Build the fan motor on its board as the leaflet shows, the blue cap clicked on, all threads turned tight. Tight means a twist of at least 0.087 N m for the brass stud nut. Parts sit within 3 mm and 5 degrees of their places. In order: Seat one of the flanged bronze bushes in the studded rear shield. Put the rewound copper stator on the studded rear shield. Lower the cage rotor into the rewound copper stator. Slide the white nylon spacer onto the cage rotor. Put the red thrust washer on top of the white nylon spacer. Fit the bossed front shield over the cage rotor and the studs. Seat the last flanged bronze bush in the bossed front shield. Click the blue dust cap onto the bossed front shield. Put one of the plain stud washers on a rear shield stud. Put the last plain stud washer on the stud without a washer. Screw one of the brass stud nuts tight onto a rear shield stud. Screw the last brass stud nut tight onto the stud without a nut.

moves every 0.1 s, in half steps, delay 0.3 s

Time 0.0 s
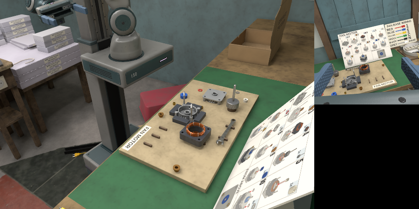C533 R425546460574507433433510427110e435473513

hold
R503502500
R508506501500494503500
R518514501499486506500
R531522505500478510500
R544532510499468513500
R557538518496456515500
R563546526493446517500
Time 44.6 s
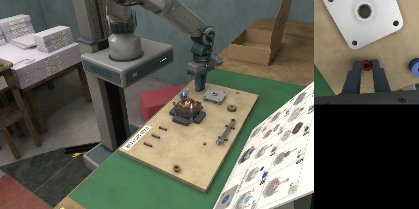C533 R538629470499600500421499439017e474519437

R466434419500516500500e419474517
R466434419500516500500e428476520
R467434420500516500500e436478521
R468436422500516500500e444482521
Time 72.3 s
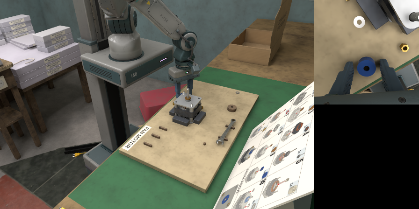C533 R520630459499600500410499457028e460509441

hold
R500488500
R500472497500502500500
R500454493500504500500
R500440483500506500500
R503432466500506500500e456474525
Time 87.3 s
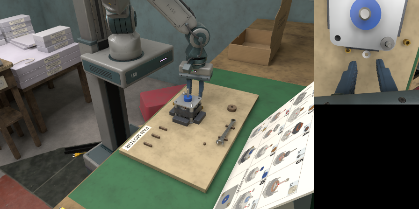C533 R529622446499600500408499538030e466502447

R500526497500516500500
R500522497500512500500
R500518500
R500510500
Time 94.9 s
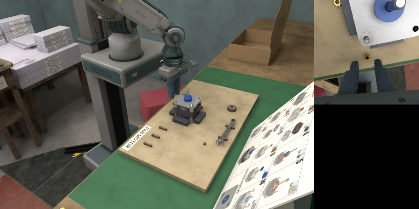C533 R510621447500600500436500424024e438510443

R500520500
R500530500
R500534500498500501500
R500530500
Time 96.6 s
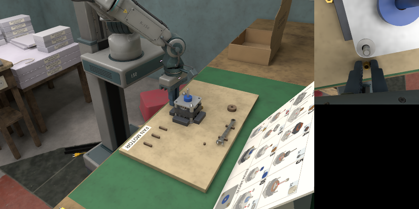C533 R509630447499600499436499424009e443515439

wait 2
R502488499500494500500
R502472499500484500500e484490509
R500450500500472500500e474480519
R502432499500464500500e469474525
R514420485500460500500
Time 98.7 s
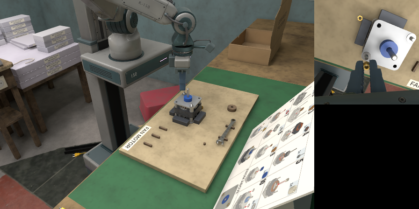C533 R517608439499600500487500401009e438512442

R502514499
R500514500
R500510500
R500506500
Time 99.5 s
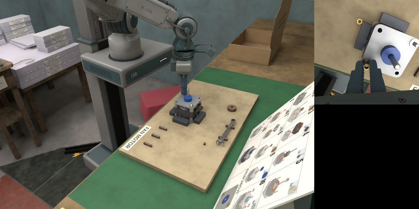C533 R518612438500600500487500401009e439514440

R501504502500616500500e528460524
R501504502500616500500
R501504502500616500500
R501504502499616498500e531464529
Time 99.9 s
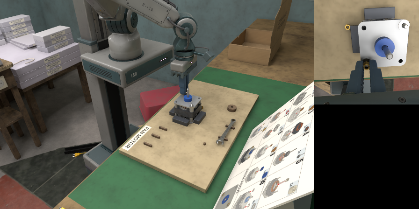C533 R518612438499600500439499421009e442509443

R500504500499616498500
R500504500500616500500
R500504500500616500500
R500504500500616500500
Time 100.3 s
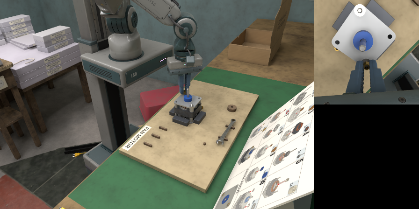C533 R518612439499600499400499492009e449501449

R500504500502616499500e534474527
R500504500502616499500
R500504500500616500500
R500504500500616500500e534482527
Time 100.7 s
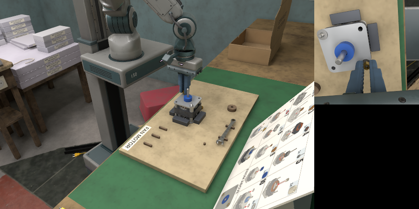C533 R519612438499600499427500569009e457493456

R500504500500616500500
R500504500499616498500
R500504500499616498500
R500504500500616500500
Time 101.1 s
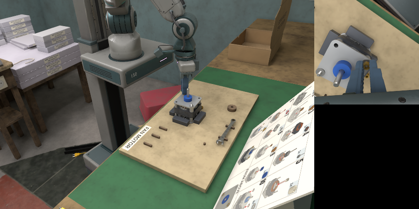C533 R519612438500600499503501600009e464489462

R500504500502616499500e529492519
R500504500500614500500
R500504500500614500500
R498504501499616498500
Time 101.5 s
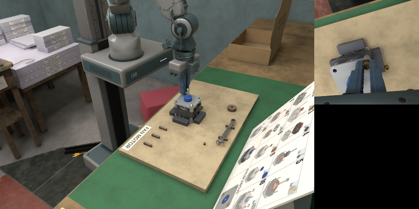C533 R519612438500600499576501565009e471485468

R498504501499616498500e524496520
R498504501502616499500
R498504501502616499500
R500504503500616500500
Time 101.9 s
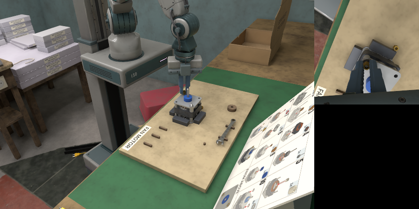C533 R519612438500600499599500487009e477484473

R500504503500616500500
R501504502500616500500
R501504502500608500500e522500514
R501504502499568498500
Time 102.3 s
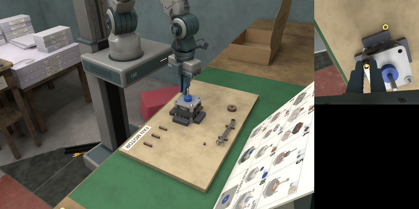C533 R519612438500600499557499418009e482483477

R500504500499526498500
R500504500500506500500
hold
hold
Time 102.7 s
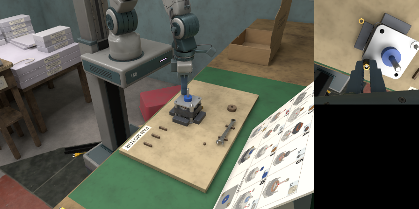C533 R519612438500600499490499401009e486483480

R500504500500498500510
R500504500500498500506
hold
hold
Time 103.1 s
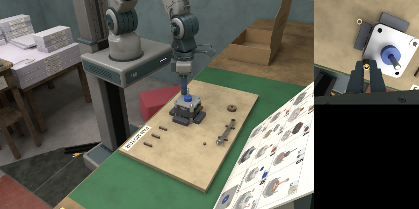C533 R519612438500600499487499401009e487483481

R501500502500492500500
R500500500500454500500
R500498500500410500500
R499498498501388502500
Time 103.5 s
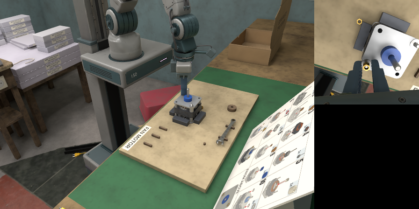C533 R519612438500600499488499401015e487483480

R500498500501386502500
R500500500500386500500
R500500500500384500500e469502478
R500498500500384500500
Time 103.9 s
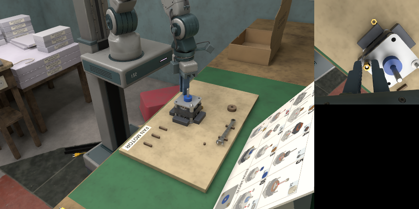C533 R519612438500600499540499408015e484483478

R502498499500386500500
R502500499500386500500
R500500500498384501500
R500500500500384503500e468510474
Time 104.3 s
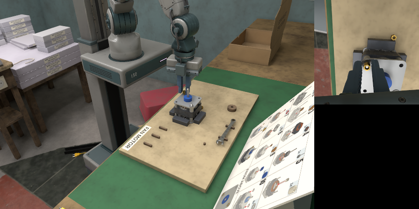C533 R519612438500600499595500468015e478483474

R501500502501386502500
R500500500500386500500
R500500500500386500500
R501500502501386502500
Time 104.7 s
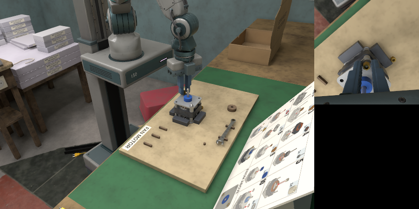C533 R519612438499600499587501549015e472485469

R500502500501386502500e464520467
R500500500500384500500
R498500501500384500500
R498500501500386500500
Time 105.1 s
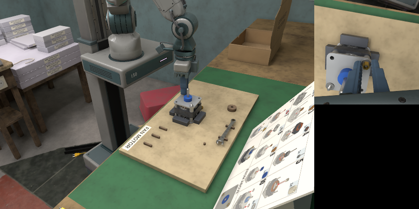C533 R519612438500600499522501597015e466488464

R500500500500386500500e463528465
R498500501500384500500
R498500501500384500500
R498500501498386501500e465536469
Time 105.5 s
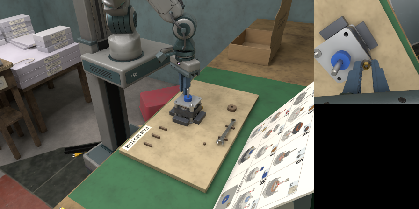C533 R519612438500600499442500582015e458492457

R500500500498386501500
R500502500501386502500
R500502500501384502500
R500500500500384500500e469544471
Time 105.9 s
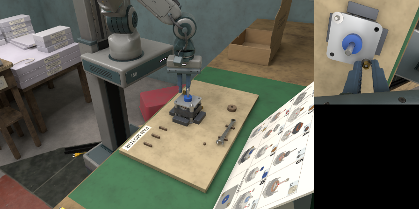C533 R518612439500600499401500512015e450499450

R497500500500386500500
R499500498500386500500
R500500500501392502500e479540478
R500500500500430500500
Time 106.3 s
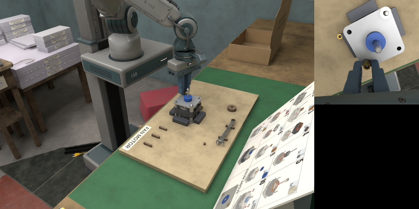C533 R518612439499600500425499434015e444507444

R500500500500474500500
R500500500
hold
R500500500500500500485
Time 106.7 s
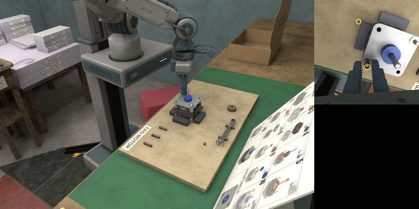C533 R518612438499600500486500401015e439515440

R500500500
hold
hold
R500500500500508500500
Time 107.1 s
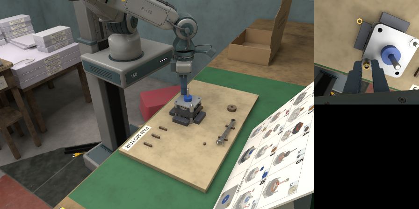C533 R518612438499600500487500401009e439515440

R500500500500548500500
R501500502500590500500e516470515
R501500502500610500500
R501500502499614498500
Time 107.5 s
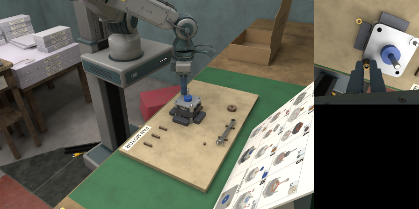C533 R518612438499600500482500402009e439515440

R500500500499616498500
R500500500500616500500e529462526
R500500500500614500500
R500500500500614500500
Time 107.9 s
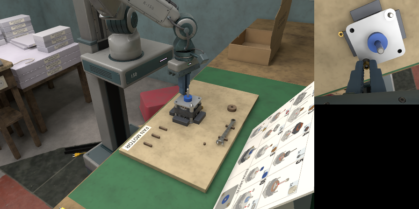C533 R518612439500600500417499444009e444507444

R500500500500616500500e535466531
R500500500500616500500
R500500500500614500500
R500500500500614500500e537472530
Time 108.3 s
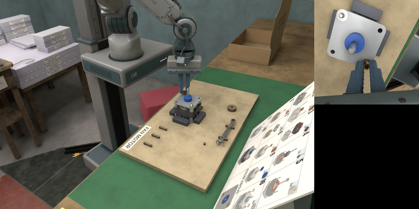C533 R519612439500600500403500524009e450499450

R500500500500616500500
R500500500500616500500
R500500500500614500500
R499500498500614500500e532482526
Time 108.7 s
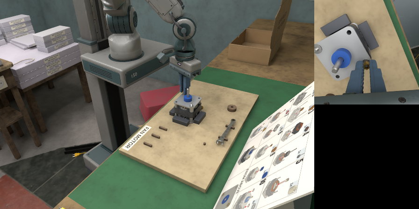C533 R519612438500600500452500588009e458492457

R497500500500616500500
R498500501499616498500
R498500501500614500500e530488525
R498500501500614500500
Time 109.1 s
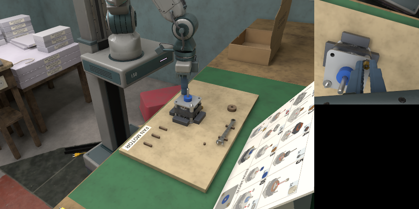C533 R519612438500600500533500594009e466488463

R498500501500616500500
R498500501500616500500
R498500501500614500500e524494520
R498500501500614500500
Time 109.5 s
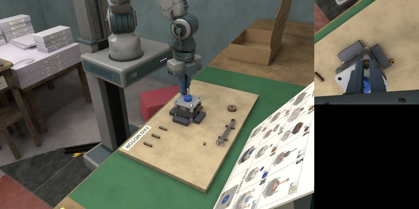C533 R519612438500600499592500538009e472485469

R500500503500614500500
R500500503499614498500
R500500503499614498500
R500500503500616500500
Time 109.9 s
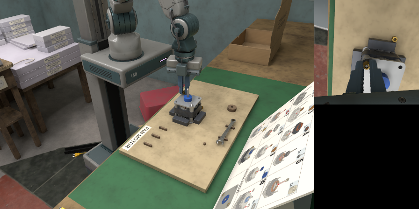C533 R518612438500600499590500457009e478484473

R501500502500616500500e522498516
R501500502499608498500
R500500500499568498500
R500500500500526500500
